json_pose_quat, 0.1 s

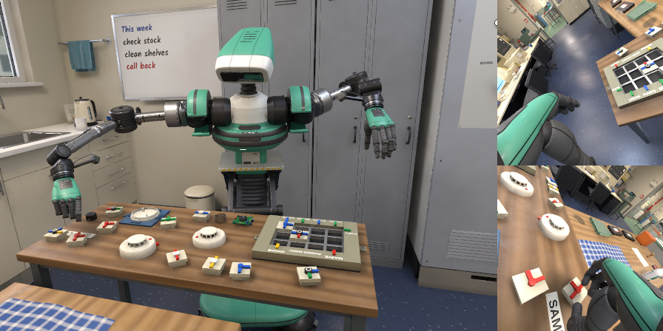R 478 -543 863, 3 2 -100, 84 54 4, 18, tips 17 24 106, 17 70 107, 6 44 74, -10 40 66, -21 39 59. L 374 401 1035, 0 1 -100, -100 1 0, 96, tips 15 12 123, 21 -106 124, 4 -106 125, -13 -107 122, -28 -104 102. Base. Camera 1389 15 1287, -96 -2 -28, -1 100 -3
{"right": {"position": [0.478, -0.543, 0.863], "rotation": [0.009, 0.478, 0.878, 0.019], "gripper": 0.018, "thumb": [0.017, 0.024, 0.106], "index": [0.017, 0.070, 0.107], "middle": [0.006, 0.044, 0.074], "ring": [-0.010, 0.040, 0.066], "little": [-0.021, 0.039, 0.059]}, "left": {"position": [0.374, 0.401, 1.035], "rotation": [0.004, -0.705, 0.709, 0.002], "gripper": 0.096, "thumb": [0.015, 0.012, 0.123], "index": [0.021, -0.106, 0.124], "middle": [0.004, -0.106, 0.125], "ring": [-0.013, -0.107, 0.122], "little": [-0.028, -0.104, 0.102]}, "base": [0.000, 0.000, 0.000]}

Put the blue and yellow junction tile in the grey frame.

{"right": {"position": [0.478, -0.593, 0.862], "rotation": [0.010, 0.482, 0.876, 0.015], "thumb": [0.017, 0.023, 0.106], "middle": [0.006, 0.043, 0.074], "ring": [-0.010, 0.040, 0.065], "little": [-0.021, 0.040, 0.059]}}
